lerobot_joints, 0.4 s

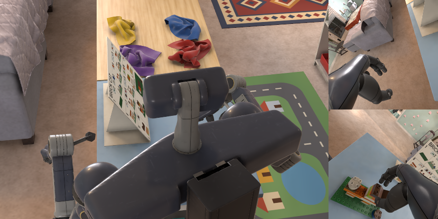R joints 79 48 -68 93 81 -92 -62, 417 -318 918, 0 0 -100, 41 91 0, 35, tips 15 21 124, 24 71 125, 6 71 125, -10 43 56, -22 42 51. L joints 39 30 -46 114 15 -98 17, 482 199 964, 0 0 -100, -100 0 0, 43, tips 15 -18 124, 24 -76 125, 6 -75 125, -10 -41 66, -21 -39 60. Torso joints 603. Base. Camera -592 418 2138, 65 -37 -66, -51 -86 -1
{"right_j1.pos": 79.5, "right_j2.pos": 48.1, "right_j3.pos": -67.5, "right_j4.pos": 92.8, "right_j5.pos": 80.7, "right_j6.pos": -92.4, "right_j7.pos": -62.4, "right_grip.pos": 36, "right_thumb_x.pos": 14.6, "right_thumb_y.pos": 21.1, "right_thumb_z.pos": 124.4, "right_index_x.pos": 23.8, "right_index_y.pos": 70.8, "right_index_z.pos": 125.3, "right_middle_x.pos": 6.3, "right_middle_y.pos": 71.4, "right_middle_z.pos": 124.8, "right_ring_x.pos": -10.4, "right_ring_y.pos": 42.5, "right_ring_z.pos": 55.8, "right_little_x.pos": -22.1, "right_little_y.pos": 41.9, "right_little_z.pos": 51.0, "left_j1.pos": 39.0, "left_j2.pos": 30.2, "left_j3.pos": -46.1, "left_j4.pos": 114.2, "left_j5.pos": 15.4, "left_j6.pos": -97.5, "left_j7.pos": 17.3, "left_grip.pos": 45, "left_thumb_x.pos": 15.0, "left_thumb_y.pos": -17.7, "left_thumb_z.pos": 124.2, "left_index_x.pos": 24.0, "left_index_y.pos": -75.9, "left_index_z.pos": 125.2, "left_middle_x.pos": 6.1, "left_middle_y.pos": -75.5, "left_middle_z.pos": 125.1, "left_ring_x.pos": -10.1, "left_ring_y.pos": -40.5, "left_ring_z.pos": 66.3, "left_little_x.pos": -21.0, "left_little_y.pos": -38.8, "left_little_z.pos": 59.6, "t1.pos": 603.1, "forward.pos": 0.0, "left.pos": 0.0, "turn_left.pos": 0.0}

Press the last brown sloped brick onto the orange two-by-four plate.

{"right_j1.pos": 76.0, "right_j2.pos": 51.2, "right_j3.pos": -65.3, "right_j4.pos": 89.2, "right_j5.pos": 82.8, "right_j6.pos": -93.0, "right_j7.pos": -63.3, "right_grip.pos": 38, "right_thumb_x.pos": 14.7, "right_thumb_y.pos": 20.5, "right_thumb_z.pos": 124.4, "right_index_x.pos": 23.8, "right_index_y.pos": 71.4, "right_index_z.pos": 125.3, "right_middle_x.pos": 6.3, "right_middle_y.pos": 72.4, "right_middle_z.pos": 124.8, "right_ring_x.pos": -10.4, "right_ring_y.pos": 40.3, "right_ring_z.pos": 61.9, "right_little_x.pos": -21.3, "right_little_y.pos": 38.8, "right_little_z.pos": 57.3, "left_j1.pos": 39.0, "left_j2.pos": 30.2, "left_j3.pos": -46.1, "left_j4.pos": 114.3, "left_j5.pos": 15.4, "left_j6.pos": -97.5, "left_j7.pos": 17.3, "left_grip.pos": 45, "left_thumb_x.pos": 15.3, "left_thumb_y.pos": -17.0, "left_thumb_z.pos": 124.2, "left_index_x.pos": 24.0, "left_index_y.pos": -75.6, "left_index_z.pos": 125.2, "left_middle_x.pos": 6.1, "left_middle_y.pos": -75.5, "left_middle_z.pos": 125.1, "left_ring_x.pos": -10.1, "left_ring_y.pos": -40.5, "left_ring_z.pos": 65.8, "left_little_x.pos": -20.7, "left_little_y.pos": -38.7, "left_little_z.pos": 59.7, "t1.pos": 603.1, "forward.pos": 0.0, "left.pos": 0.0, "turn_left.pos": 0.0}
